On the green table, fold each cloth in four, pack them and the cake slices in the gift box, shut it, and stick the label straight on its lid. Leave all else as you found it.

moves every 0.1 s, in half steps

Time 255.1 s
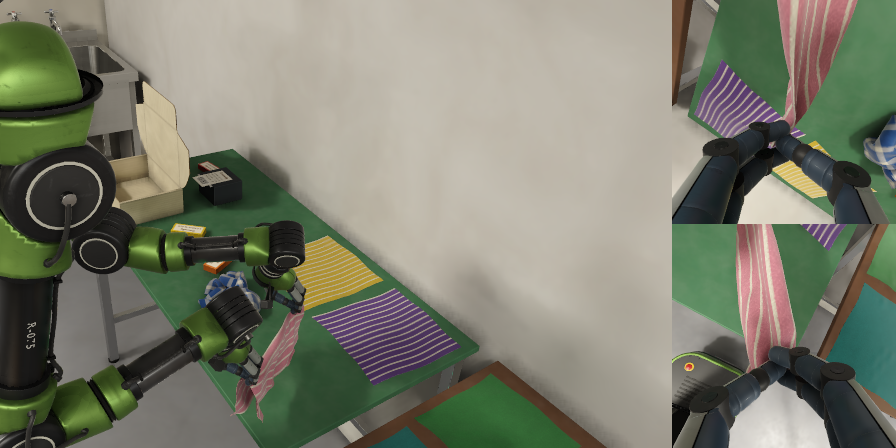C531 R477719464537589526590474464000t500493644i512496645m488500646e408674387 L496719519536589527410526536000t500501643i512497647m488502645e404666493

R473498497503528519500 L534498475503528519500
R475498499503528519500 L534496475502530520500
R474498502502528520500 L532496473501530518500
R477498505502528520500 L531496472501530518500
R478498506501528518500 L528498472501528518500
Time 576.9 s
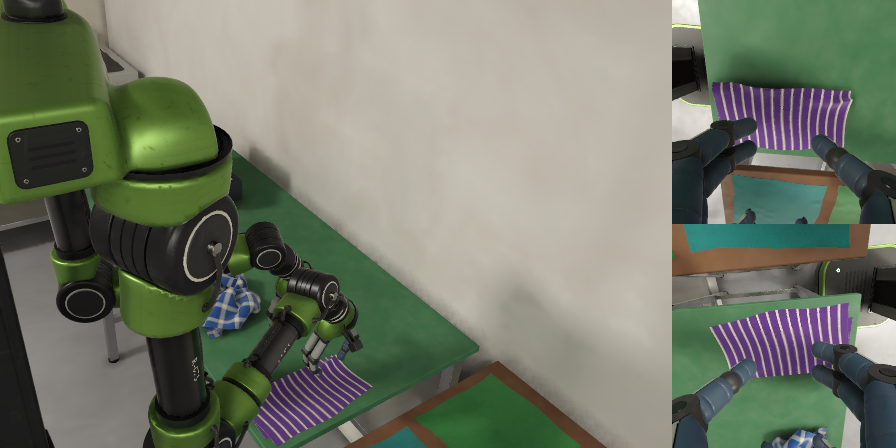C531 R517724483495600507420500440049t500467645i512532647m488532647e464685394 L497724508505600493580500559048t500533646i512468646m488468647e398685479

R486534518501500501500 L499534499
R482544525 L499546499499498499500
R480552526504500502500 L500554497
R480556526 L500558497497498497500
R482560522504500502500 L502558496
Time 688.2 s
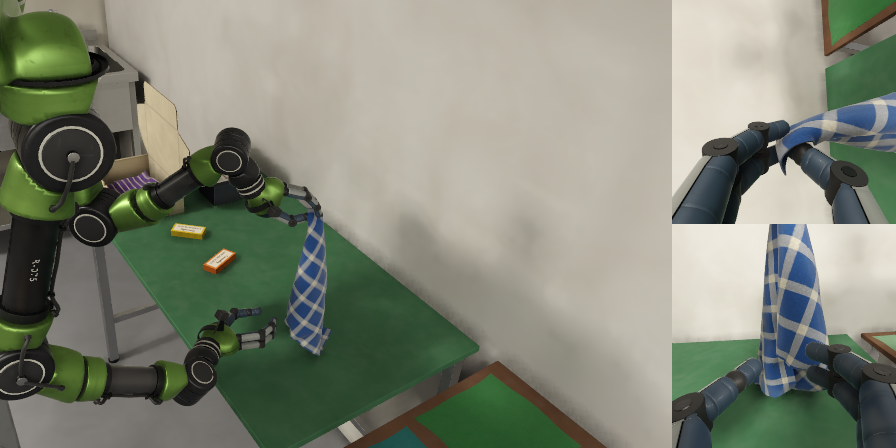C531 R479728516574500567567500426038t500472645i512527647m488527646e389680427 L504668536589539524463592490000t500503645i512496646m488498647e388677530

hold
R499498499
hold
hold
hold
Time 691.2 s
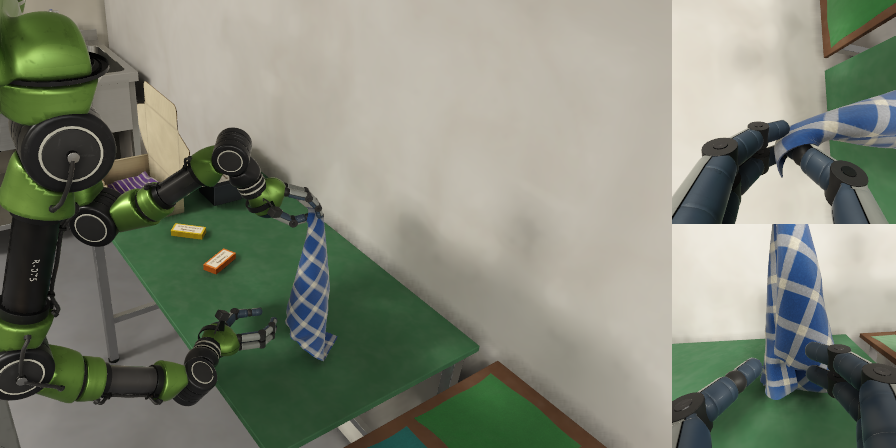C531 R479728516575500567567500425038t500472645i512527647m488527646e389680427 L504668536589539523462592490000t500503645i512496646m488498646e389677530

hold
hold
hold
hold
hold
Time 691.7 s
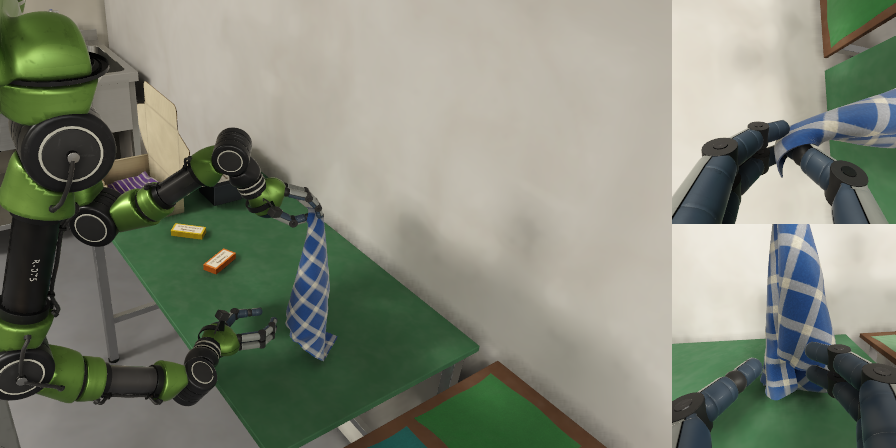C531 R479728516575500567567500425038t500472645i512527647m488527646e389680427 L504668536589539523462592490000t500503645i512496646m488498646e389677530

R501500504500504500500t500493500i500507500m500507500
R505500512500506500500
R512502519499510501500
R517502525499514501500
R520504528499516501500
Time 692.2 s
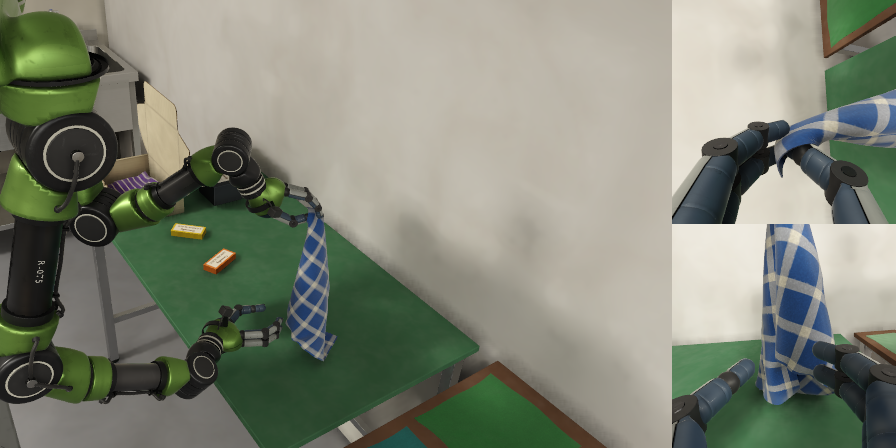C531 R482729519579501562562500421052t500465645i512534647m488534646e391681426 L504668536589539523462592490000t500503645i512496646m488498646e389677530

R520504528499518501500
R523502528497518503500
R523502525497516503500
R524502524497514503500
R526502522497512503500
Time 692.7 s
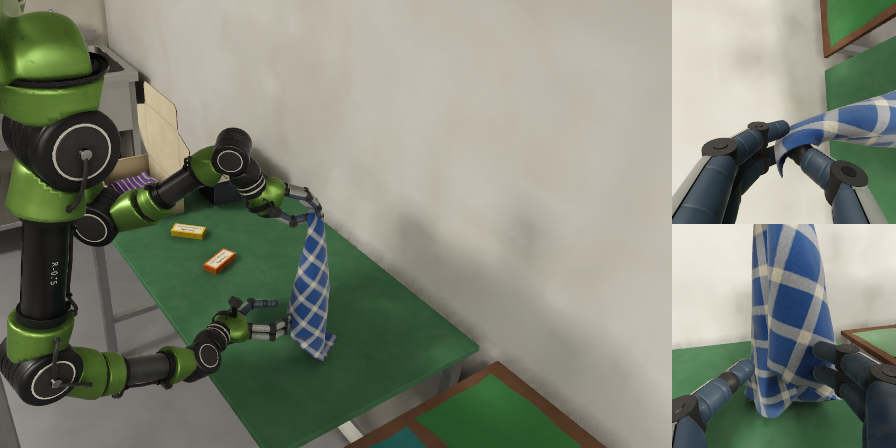C531 R487729524585503552552500415052t500465645i512534647m488534646e398682427 L504668536589539523462592490000t500503645i512496646m488498646e389677530

R527502521498510504500
R530502521498510504500
R530500518498510504500
R529500517
R525500512499506501500
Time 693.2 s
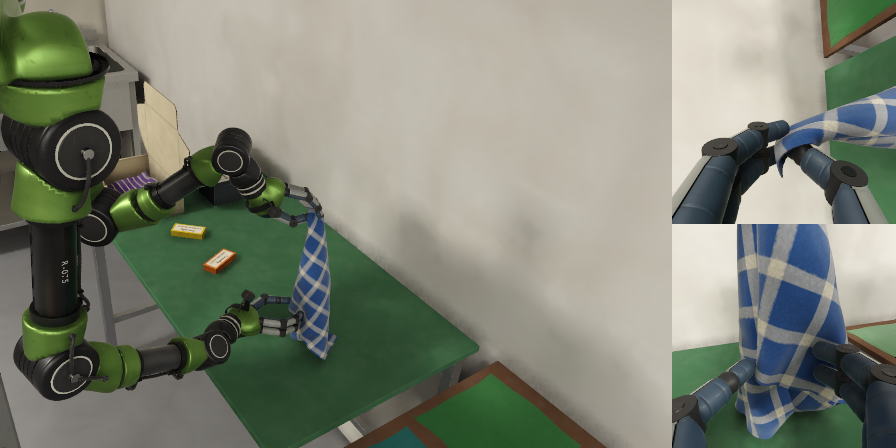C531 R494730528589506546546500411052t500465645i512534647m488534646e403684431 L504668536589539523462592490000t500503645i512496646m488498646e389677530

R519500509499506501500
R511498506
hold
hold
hold
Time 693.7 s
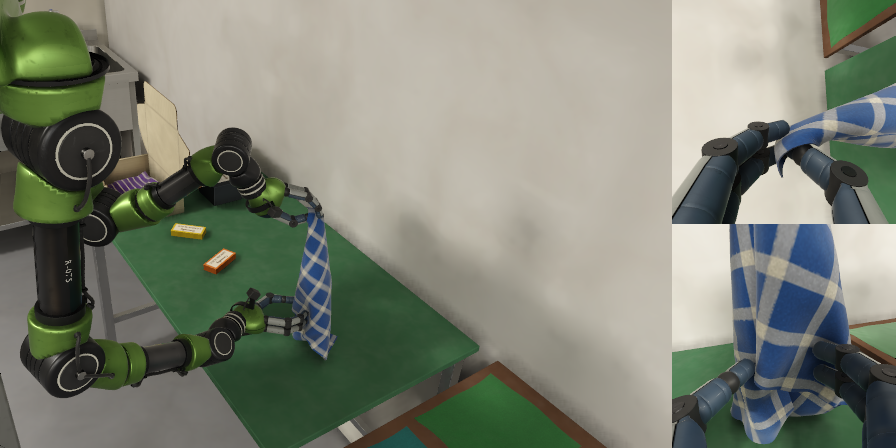C531 R497730529590507544544500410052t500465645i512534647m488534646e405684433 L504668536589539523462592490000t500503645i512496646m488498646e389677530

hold
hold
hold
hold
hold
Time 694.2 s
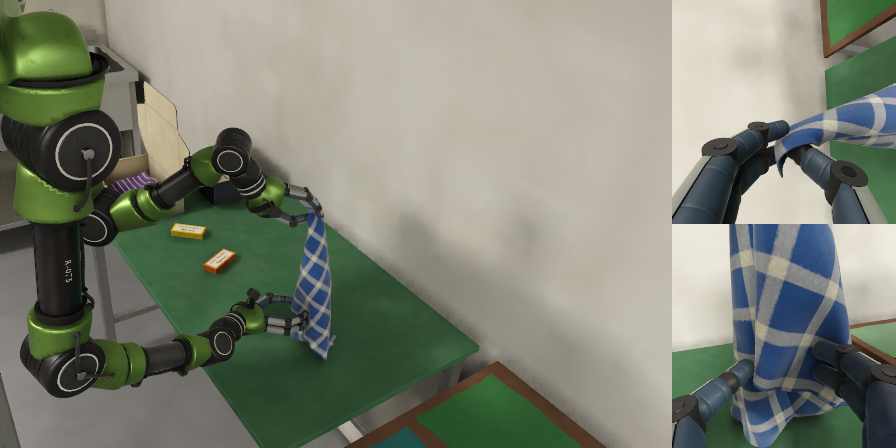C531 R497730529590507544544500410052t500465645i512534647m488534646e405684433 L504668536589539523462592490000t500503645i512496646m488498646e389677530

hold
hold
hold
hold
hold
hold
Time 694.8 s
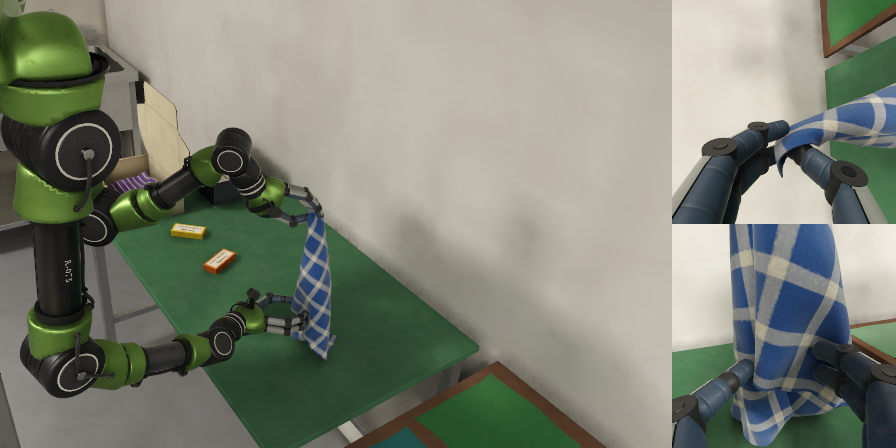C531 R497730529590507544544500410052t500465645i512534647m488534646e405684433 L504668536589539523462592490000t500503645i512496646m488498646e389677530

hold
hold
R503498503
R508498506
R512498510
R512498510501500501500
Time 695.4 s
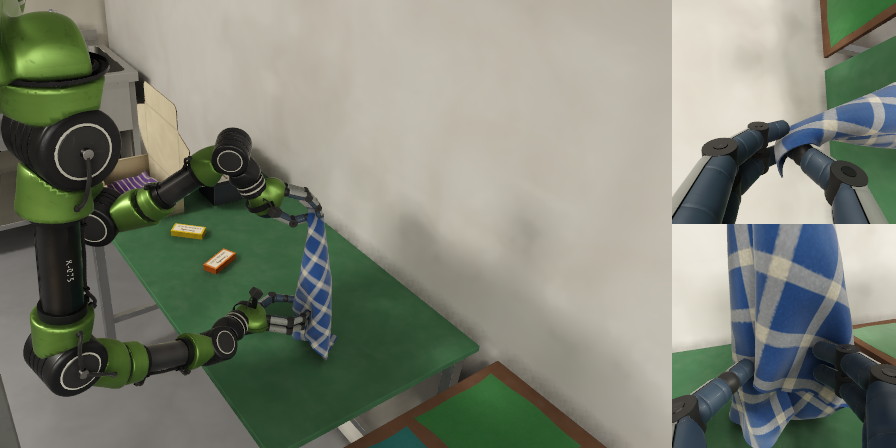C531 R499730530590507544544500410052t500465645i512534647m488534646e405684434 L504668536589539523462592490000t500503645i512496646m488498646e389677530

R510498508
hold
R499498501
hold
hold
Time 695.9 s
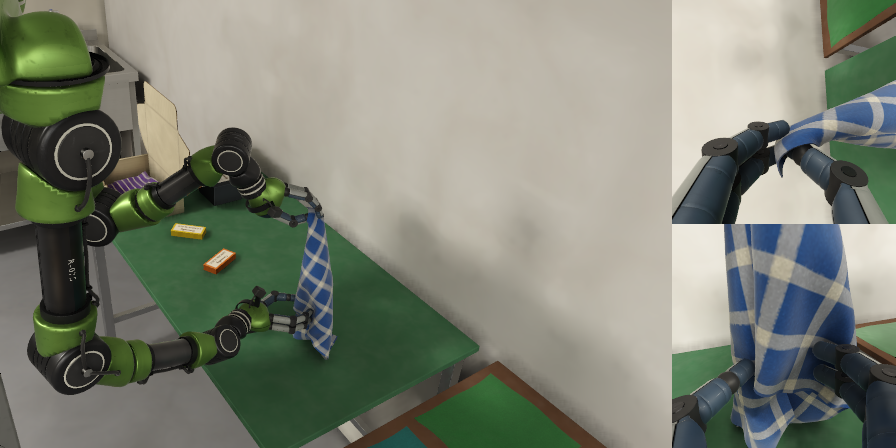C531 R500730531590507544544500410052t500465645i512534647m488534646e406684435 L504668536589539523462592490000t500503645i512496646m488498646e389677530

hold
hold
hold
hold
hold
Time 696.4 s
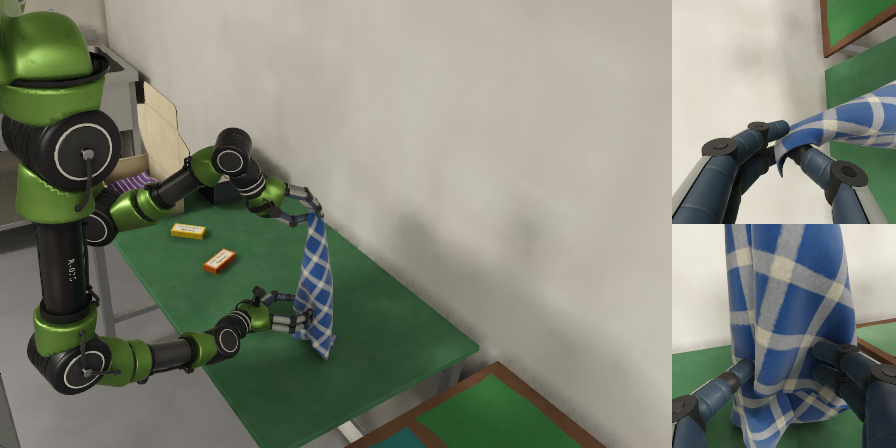C531 R500730531590507544544500410052t500465645i512534647m488534646e406684435 L504668536589539523462592490000t500503645i512496646m488498646e389677530

Rt500504500i500496500m500496500
Rt500505500i500495500m500495500
hold
Rt500505500i500495500m500495500
Rt500505500i500495500m500495500
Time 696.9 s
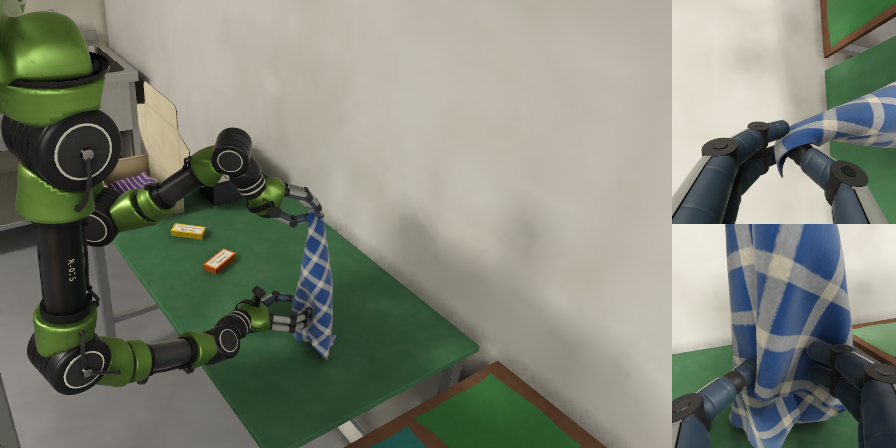C531 R500730531590507544544500410040t500471645i512528647m488528646e406684435 L504668536589539523462592490000t500503645i512496646m488498646e389677530

Rt500505500i500495500
Rt500505500i500495500m500496500
Rt500505500i500495500m500496500
Rt500505500i500495500m500496500
Rt500505500i500495500m500496500
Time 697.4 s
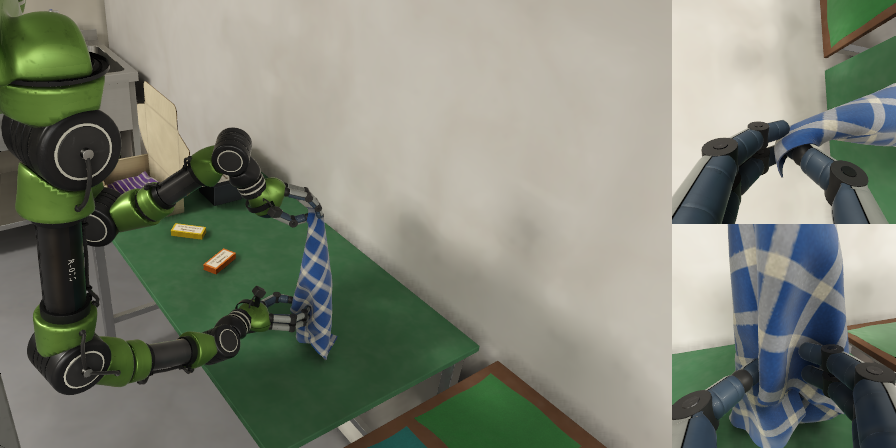C531 R500730531590507544544500410027t500478645i512522647m488523646e406684435 L504668536589539523462592490000t500503645i512496646m488498646e389677530

Rt500505500i500495500m500496500
Rt500505500i500495500m500496500
Rt500505500i500495500m500496500
Rt500505500i500495500m500496500
Rt500505500i500495500m500496500
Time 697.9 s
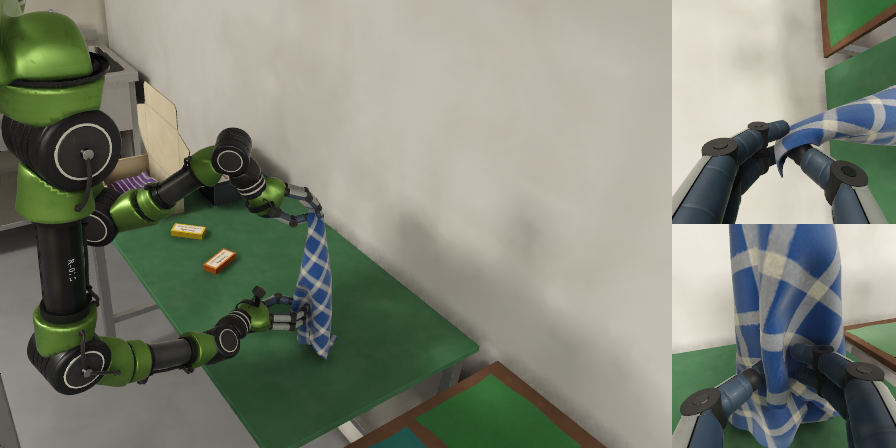C531 R500730531590507544544500410012t500486645i512514647m488516646e406684435 L504668536589539523462592490000t500503645i512496646m488498646e389677530

Rt500505500i500495500m500496500
Rt500505500i500495500m500496500
Rt500505500i500495500m500496500
Rt500505500i500495500m500496500
Rt500505500i500495500m500496500
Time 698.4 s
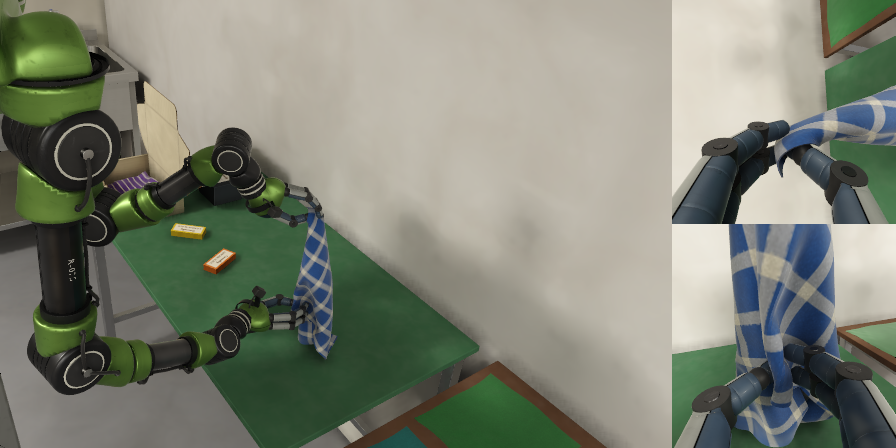C531 R500730531590507544544500410000t500493646i512507647m488511646e406684435 L504668536589539523462592490000t500503645i512496646m488498646e389677530

Rt500505500i500494500m500495500
Rt500506500i500494499m500495500
Rt500503499i500493499m500495500
Rt500502498i500496498m500494499
Rt500502498m500493499
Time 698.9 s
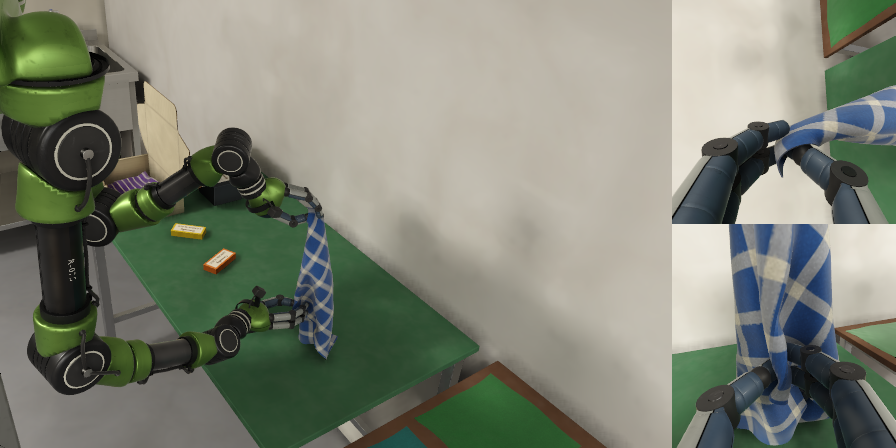C531 R500730531590507544544500410000t500492647i512506648m488507647e406684435 L504668536589539523462592490000t500503645i512496646m488498646e389677530

Rm500493499
Rt500508497i500493497m500495498
Rt500518491i500484493m500487493
Rt500528483i500477488m500480488
Rt500530480i500475486m500477486
hold
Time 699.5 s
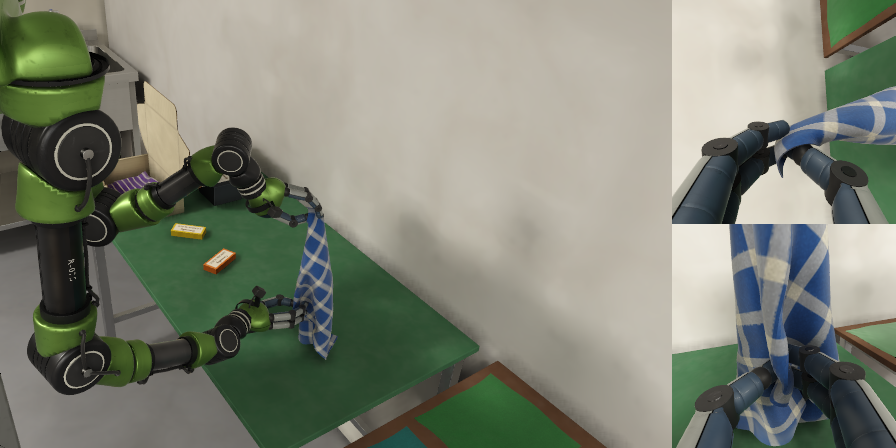C531 R500730531590507544544500410000t500494646i512504647m488505647e406684435 L504668536589539523462592490000t500503645i512496646m488498646e389677530

hold
hold
hold
hold
hold
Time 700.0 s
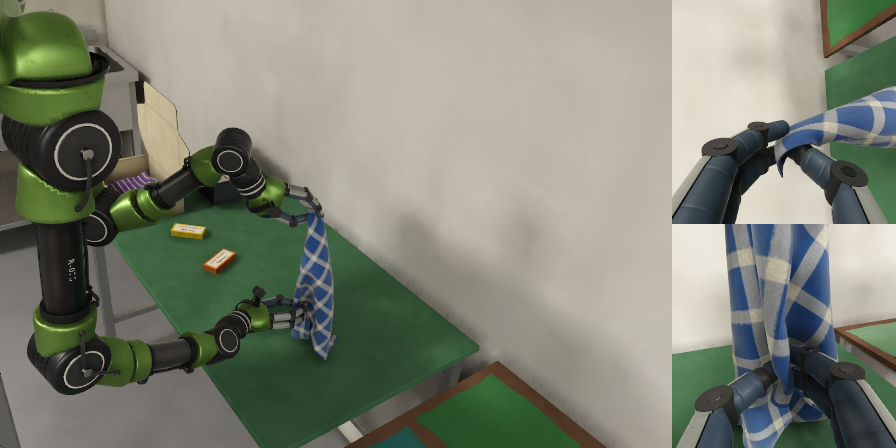C531 R500730531590507544544500410000t500494645i512504647m488505646e406684435 L504668536589539523462592490000t500503645i512496646m488498646e389677530

hold
hold
hold
hold
hold
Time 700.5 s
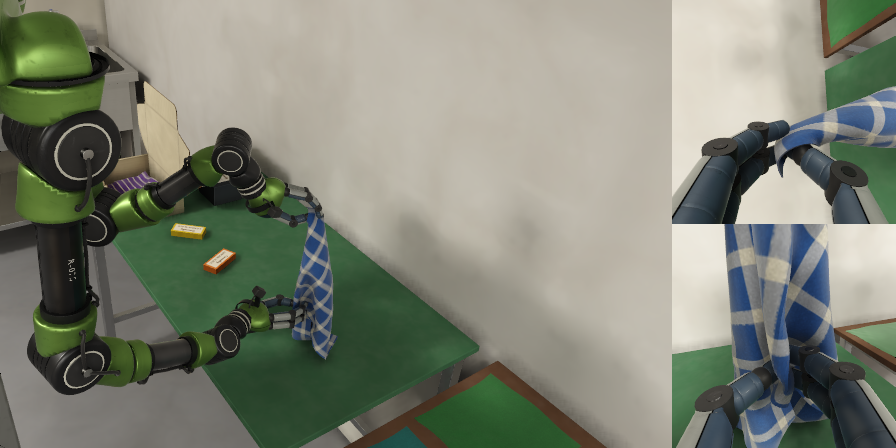C531 R500730531590507544544500410000t500494645i512504647m488505646e406684435 L504668536589539523462592490000t500503645i512496646m488498646e389677530

hold
hold
hold
hold
hold
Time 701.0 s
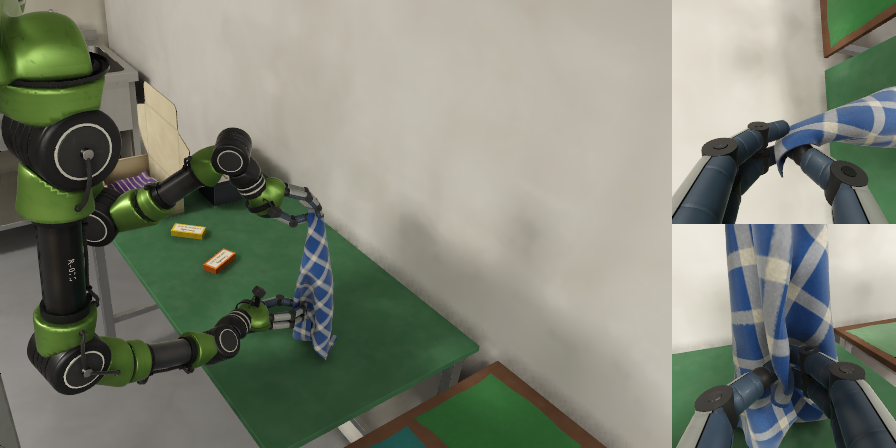C531 R500730531590507544544500410000t500494645i512504647m488505646e406684435 L504668536589539523462592490000t500503645i512496646m488498646e389677530

hold
hold
R494494497500496500500 L497498500504500502500
R492490494500492500500 L499500501510502505500
R486484488501486499500 L500500503519504509500
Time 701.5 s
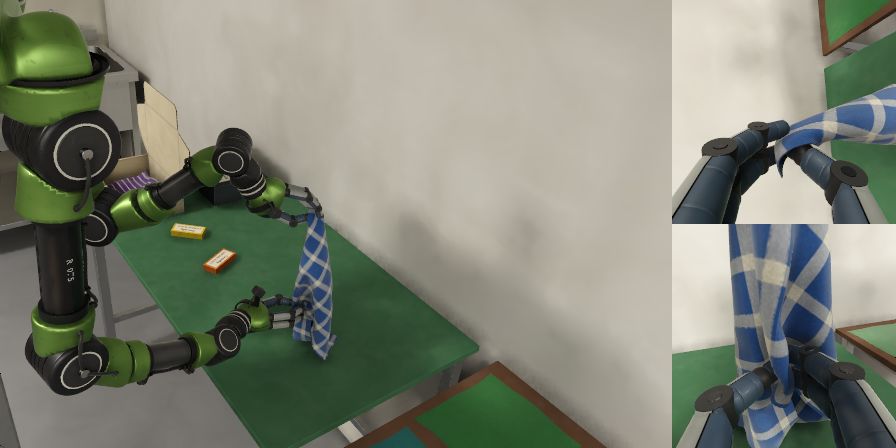C531 R499729531588507546546500411000t500494645i512504647m488505646e406684434 L504668536589540523461592493000t500503645i512496646m488498646e389677530

R482482484499480499500 L501500504526506511500
R478478482499478499500 L501500504528508513500
R475478479499476499500 L503502506529508514500
R474476480500476500500 L503504506529508514500
R473476479500478500500 L503504506532508514500
